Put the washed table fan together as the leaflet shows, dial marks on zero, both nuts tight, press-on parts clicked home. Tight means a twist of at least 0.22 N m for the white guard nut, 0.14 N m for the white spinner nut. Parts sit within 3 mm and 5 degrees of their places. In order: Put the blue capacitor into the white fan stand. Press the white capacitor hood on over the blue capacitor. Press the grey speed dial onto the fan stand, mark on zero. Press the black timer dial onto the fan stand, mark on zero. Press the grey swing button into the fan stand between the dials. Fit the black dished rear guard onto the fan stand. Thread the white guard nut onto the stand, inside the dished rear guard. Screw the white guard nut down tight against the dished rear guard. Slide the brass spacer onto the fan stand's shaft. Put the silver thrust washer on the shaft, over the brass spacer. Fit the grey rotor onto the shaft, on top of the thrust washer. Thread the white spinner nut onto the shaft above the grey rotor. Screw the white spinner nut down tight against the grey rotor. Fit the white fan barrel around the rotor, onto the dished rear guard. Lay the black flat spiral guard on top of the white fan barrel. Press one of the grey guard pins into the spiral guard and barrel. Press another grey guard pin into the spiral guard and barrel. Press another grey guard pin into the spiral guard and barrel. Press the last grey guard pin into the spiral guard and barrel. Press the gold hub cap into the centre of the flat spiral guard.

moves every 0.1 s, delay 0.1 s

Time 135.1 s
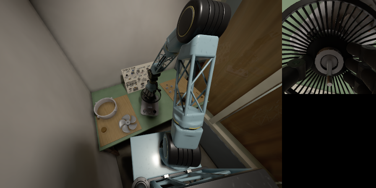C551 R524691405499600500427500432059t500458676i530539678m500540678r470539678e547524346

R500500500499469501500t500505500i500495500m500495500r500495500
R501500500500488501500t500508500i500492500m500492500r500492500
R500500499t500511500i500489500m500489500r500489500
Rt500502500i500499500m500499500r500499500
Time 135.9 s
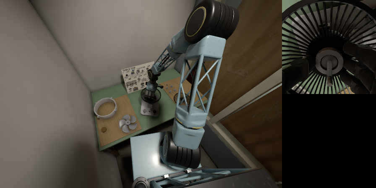C551 R524691405499600500464499407047t500465676i530532678m500535678r470533678e554526348

R500500499500520500500i500496499e486497498
R500500499500539500500
R499500499500550500500t500509498i500497500m500492499r500498500
R500500499500552500500
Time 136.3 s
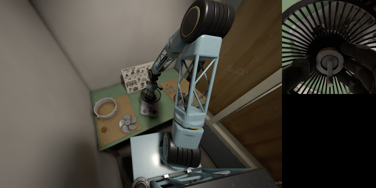C551 R525691406499600500434499425046t500466676i530529677m500535678r470529677e550525347

R499500499500552500500
R499500499500552500500
R499500499500552500500m500491499r500499500
R499500500500552500500
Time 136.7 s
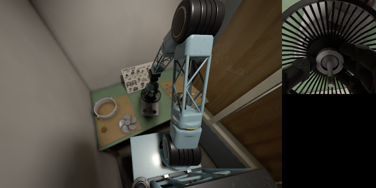C551 R525691405499600501401499489046t500466676i530527677m500535678r470528677e541523345

R499500500500552500500
R499500500500552499500t500510498
R499500500500552499500e468502496
R499501501500552500500
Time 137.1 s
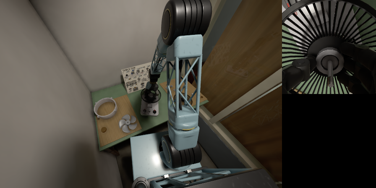C551 R525691405500600501419499558045t500466676i530527677m500535678r470527677e531523344

R499501501500552500500
R499500501500552500500
R499500501500552499500
R499501501500552499500
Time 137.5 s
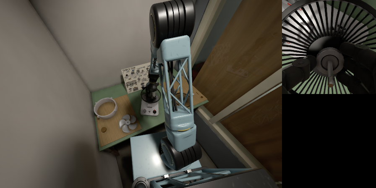C551 R525691405501600501479499598045t500466676i530527677m500535678r470527677e520524342

R499501501500552500500
R500500501501552500500e470507496
R500500501501552499500
R500501501500552499500
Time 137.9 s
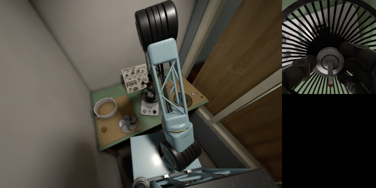C551 R524691405501600501550499587045t500467676i530527677m500535679r470527677e509526341

R501501502500552500500
R501501502500552500500
R501501501500551500500
R501501501500551500500
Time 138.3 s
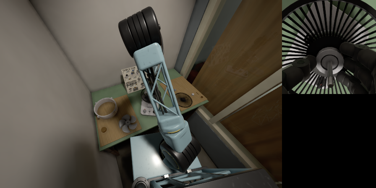C551 R524691405501600499595499531045t500466676i530527677m500535679r470527677e498530340

R501501500500552499500
R501501500500552499500e469516496
R501501500500552499500
R502501500500548500500
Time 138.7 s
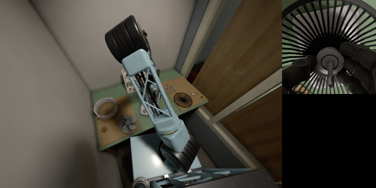C551 R524691405501600499591499460045t500466676i530527677m500535679r470527677e487535338

R502501500500531500500
R502501499500513500500
hold
R501501499
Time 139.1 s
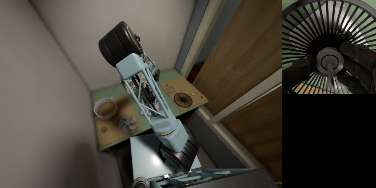C551 R524691406500600499570499429045t500466676i530527677m500535679r470527677e481539338

Rt500507498m500493498
R501499499t500502500m500497500
R501498499500496500500t500499500m500501500
R501498499500479499500i500501500r500501500
R501498499500461500500t500499500i500502500m500501500r500502500e516489501
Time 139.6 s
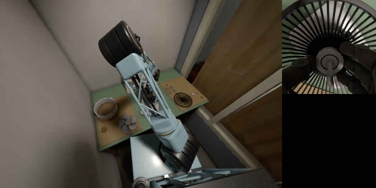C551 R524691405500600499574499432048t500465676i530527677m500536679r470527677e481538338

R501499499499451500500m500501500
R501500499500449500500t500498500i500504500m500503500r500504500
R500500499500449500500t500494499i500509500m500506499r500509500
R500499499500449500500t500493499i500510501r500510501
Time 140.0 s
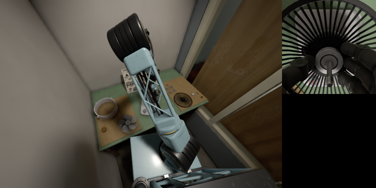C551 R524691405502600499600498495052t500463676i530530677m500538679r470530677e489534338

R500500500500449500500t500496500m500502500
R501500500500449500500t500499500m500499500
R501500500500449500500
R500499500499449500500i500501500r500501500
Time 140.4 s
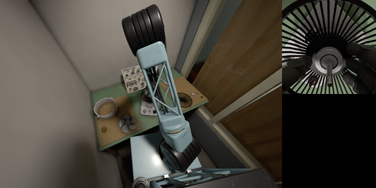C551 R524691405502600500578498563060t500458676i530538678m500541678r470538678e500529339

R500500500499449500500
R500500501500449500500e524494503
R501500500500449501500
R500499500500449500500
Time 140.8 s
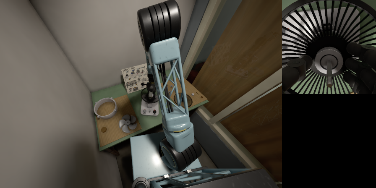C551 R524691405502600501515498599059t500458676i530539678m500540678r470539678e511525341

R501499501500450500500
R500500500499450500500
R500500500499449500500
R500500500500449500500
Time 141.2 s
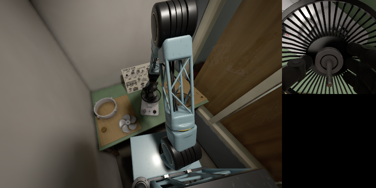C551 R524691405501600501445499584059t500458676i530539678m500540678r470539678e522524342

R500500501500449501500
R500500501500450501500e524500504
R501500500499450500500
R500500499500449500500
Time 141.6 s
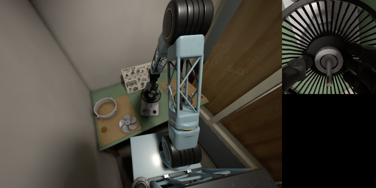C551 R524691405499600502403499526059t500458676i530539678m500540678r470539678e532523344

R500500500500449500500
R501500501500449500500
R499500501500449500500
R499500500499450500500
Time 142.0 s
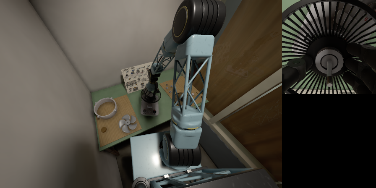C551 R524691406499600501411500454059t500458676i530539678m500540678r470539678e542523345

R500500499499450500500
R500500500500453501500t500502500i500499500m500498500r500498500
R500500499500469501500t500505500i500495500m500494500r500495500
Rt500509500i500492500m500491500r500492500
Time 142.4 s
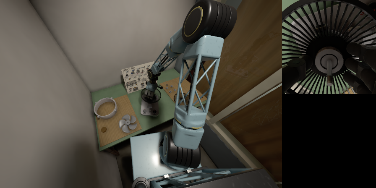C551 R524691405499600499460499408058t500458676i530539678m500539678r470539678e552525347

Rt500511500i500489500m500489500r500490500
R500500500t500505499i500498500m500498500r500498500
Rt500511497i500497499m500495498r500497499
Rt500517494i500496498m500491497r500495498
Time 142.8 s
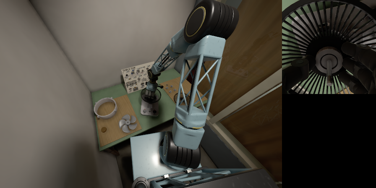C551 R524691405499600499464499407047t500464676i530531678m500535679r470531678e554526348

Rt500518494i500494498m500489497r500493498
R500500499500503500500t500519494i500493498m500486497r500492498
R500500499500520500500i500495499
R500500498500539500500t500518495i500496500m500485497e477495496
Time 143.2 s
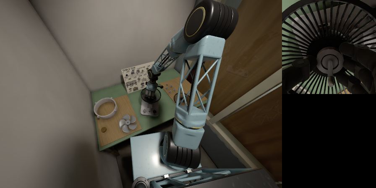C551 R524691406499600499460499408045t500467675i530525676m500535678r470524676e554526348

R500500498500550499500m500484497r500498500
R499500498500552499500t500518495
R499500498500552500500
R499500498500552500500
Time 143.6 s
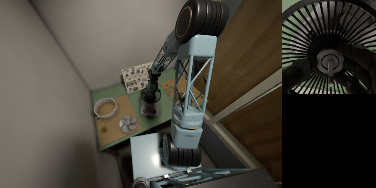C551 R525691406499600500411499454045t500467675i530522676m500535678r470521675e545524346

R498500499500552500500
R498500499500552499500
R498500499500552499500
R498500500501552499500
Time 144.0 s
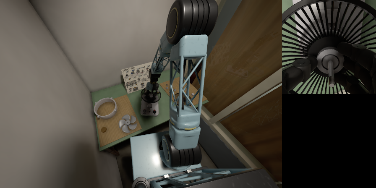C551 R525691405499600501403499525045t500468675i530522676m500536678r470521676e536523345

R498500500501552499500
R498501500500552500500i500499500m500483496e469502496
R498501501500552500500
R498500501500552500500
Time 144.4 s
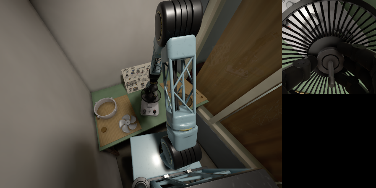C551 R525691405500600501445499584045t500468675i530522676m500536678r470521676e525523343

R498501502500552499500
R499501502500552499500
R499501502500552499500
R499501502500552500500
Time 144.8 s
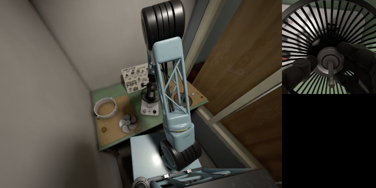C551 R525691405501600501515499599045t500468675i530522676m500536678r470521676e514525342

R500501502500552500500
R500501502500552500500
R501501502500552499500
R501501502500552499500e469513498
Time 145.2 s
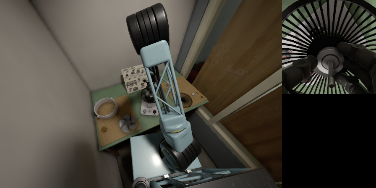C551 R524691405501600500577499563045t500468675i530522676m500536678r470521676e504528340

R501502502500552500500
R502502501501552500500
R502502501500552500500e470516498
R502502501500552499500
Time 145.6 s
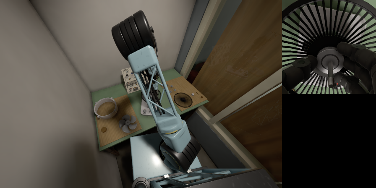C551 R524691405501600499600499496045t500467675i530522676m500535678r470521676e493532339

R502502500500552499500
R502502500500549500500
R502502500500533500500
hold
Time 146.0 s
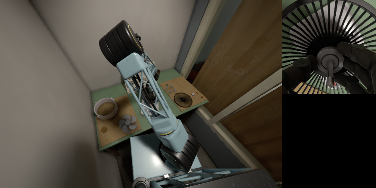C551 R524691406500600499575499433044t500468675i530522676m500535678r470521676e482538338

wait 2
R502501499t500509498m500491499
R502500499t500499500m500499500
Ri500501500m500501500r500501500
R502500499
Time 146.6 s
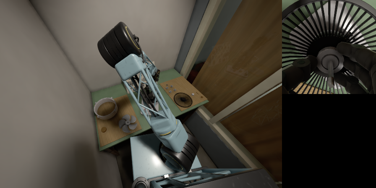C551 R524691406500600499572499430046t500467675i530521676m500536679r470521676e480539338

R501497499t500500499i500502500m500501500r500502500
R501493500i500502500m500502500r500502500
R501487500t500496500i500506501m500505500r500506501
R500483500t500491500i500514501m500508499r500514501
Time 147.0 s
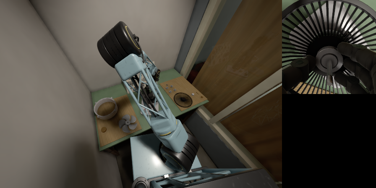C551 R524690405500600499571499430049t500465675i530523676m500537679r470523676e480538337

R500481500t500490501i500517502m500508500r500517502
R500481500t500494501m500505500
R500487500i500508501m500501500r500508501
Rt500499500m500499500
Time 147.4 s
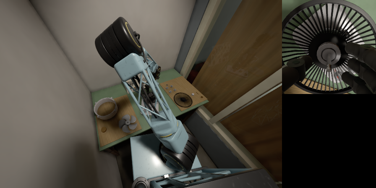C551 R524682405500600499571499429065t500457676i530538678m500545678r470538677e481535332

Ri500502500m500498500
Rm500497500
Rt500499500m500498500r500502501
Rt500492503i500512502m500505502r500514503
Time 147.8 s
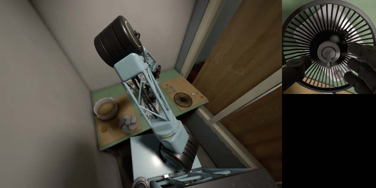C551 R524681405500600499571499429064t500456676i530542678m500543678r470541678e481534331

Rt500477505i500535501m500522504r500535502
Rt500462503i500563491m500536502r500558493
Rt500459498i500567481m500539498r500560484
Rt500471496i500549478m500528496r500543484
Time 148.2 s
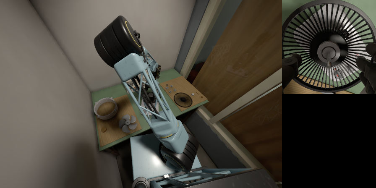C551 R524681405500600499571499429115t500431681i530587678m500569682r470585679e481534331

Rt500484496i500522486r500524487
Rt500492497i500507494m500506498r500515489
Rt500496498r500508493
R501498500t500499499i500508493m500499500r500506494
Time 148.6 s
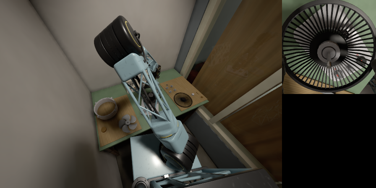C551 R524681405500600499571499429152t500409677i530618663m500590678r470620661e481534331

R503488500500499500500t500504500m500495500r500503497
R507477501500497500500t500508500m500492500e504490489
R517474502500492500500t500510500m500490500
R528480503499486499500t500510499m500490499
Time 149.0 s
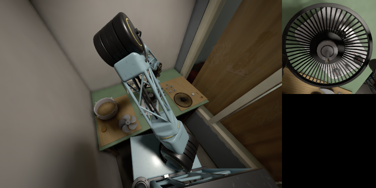C551 R526675406500600499573499432146t500414677i530622659m500583678r470625657e482532329

R536492505499483499500t500509499m500489499
R539501505499481499500t500507500m500489500
R540507504500481499500t500506500m500489500
R540508504500481499500t500506500m500489500
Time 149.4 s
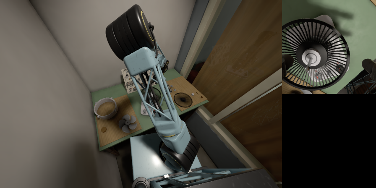C551 R541672407502600498588497452123t500424676i530622659m500570678r470625657e491528332

R540509504500481499500t500507499m500489500
R539509504500481499500t500508499m500489500
R539509504500481499500t500508499m500488500
R539508504500481499500t500509500m500488500e526502517
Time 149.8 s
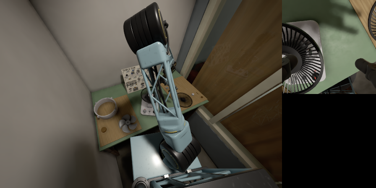C551 R557676409503600499597496478102t500432676i530622659m500557678r470625657e502528340

R539508504500481499500t500509500m500488495e526503517
R539508504500481499500t500509500m500488490e528503516
R540509504501481499500t500510500i500502498m500488485e530502515
R540509504501481499500t500510500m500490486
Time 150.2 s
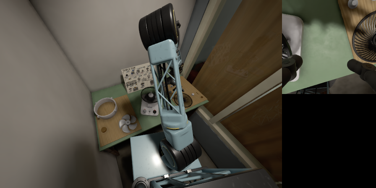C551 R573680410505600499600495506077t500441676i530623659m500541671r470625657e514529348

R539508504501481499500t500510499m500490491
R539508504501481499500t500510494m500490496
R540509504501481499500t500511489m500494499
R540509504501481499500t500511485m500495500
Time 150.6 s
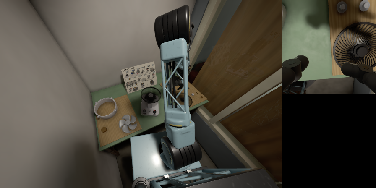C551 R589684412506600501594494533052t500453673i530622660m500529660r470625657e527531353

R539508504501481499500t500511487m500495500
R539508503501481499500t500510491
R540508504501481499500t500508496
R540509504501481500500t500506499m500499500
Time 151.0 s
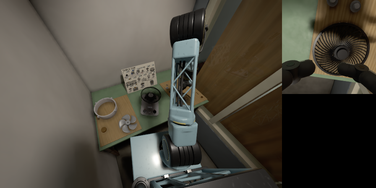C551 R606687414506600504581493558033t500467658i530622660m500523660r470625657e542533357

R540509504501481500500t500505501
R540509503501481499500t500502501
R539508504501481499500t500504499i500502498m500495498r500497502e535509503
R539508504501481499500t500501500i500503497m500500501r500500501e536510502
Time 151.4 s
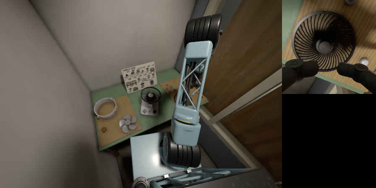C551 R622691415505600506562492578028t500472658i530622660m500523660r470625657e558536359

R540509504501481500500m500499500e538511500
R540508504502481500500t500502501i500505496m500502501r500502499e539511498
R540508504502481500500
R539508504502480499500
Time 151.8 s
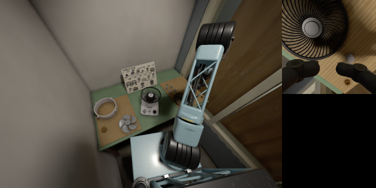C551 R638695417503600508538491592025t500473658i530623659m500522660r470625657e573541360

R540509504501481499500t500501500i500501499m500501500
R540509504501481500500
R540509504502481500500
R540509503502481500500
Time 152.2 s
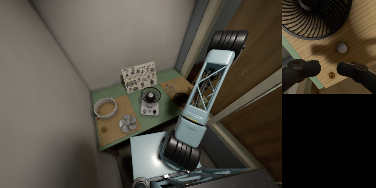C551 R655698419501600509510490599025t500475658i530625657m500523660r470625657e589547359

R540508504502481500500
R539509505501481500500
R539510504501481500500
R537513504502482500500
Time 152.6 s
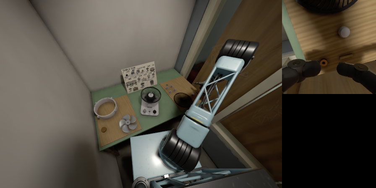C551 R671702421498599511483489598025t500475658i530625657m500523660r470625657e605555356

R529519502502487500500
R518526502501492500500
R507524501500496500500
R502518501
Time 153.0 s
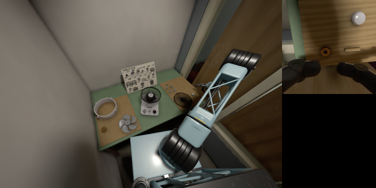C551 R681711422495599511466488593025t500475658i530625657m500523660r470625657e617566355

R500509500
hold
hold
hold
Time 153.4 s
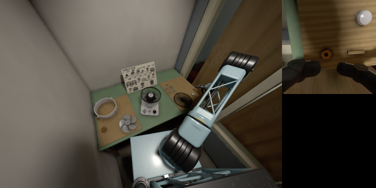C551 R681714422495599511466488593025t500475658i530625657m500523660r470625657e618570356

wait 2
R500510499e500506504
R500519499500499499500
R500523499
R500518500
